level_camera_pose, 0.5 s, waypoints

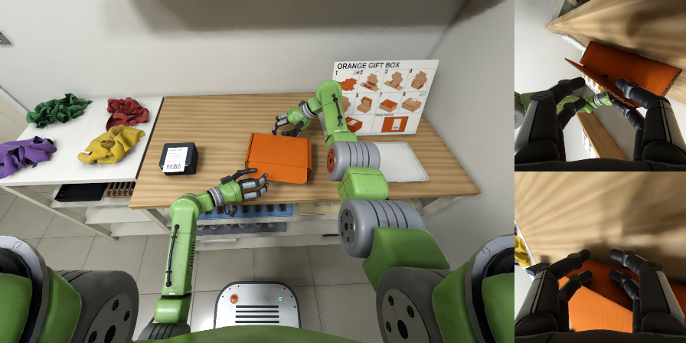R 96 623 614, -57 82 11, 80 58 -15, 27, tips 19 -22 147, 18 21 146, -18 21 147, -18 -21 147. L 6 586 366, 81 22 55, -58 47 67, 44, tips 19 30 147, 18 -30 146, -18 -30 147, -18 29 147. Base. Head 0 56. Camera 1564, 0 83 56, 100 0 0
R524656404443582511580558485027t500500500i500500500m500500500r500500500 L502646341581522555442547567044t500500500i500500500m500500500r500500500 B500500500 E500500

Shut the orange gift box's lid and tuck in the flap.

Rr500501500 L502634346581528552442552562044t500501500 E499500
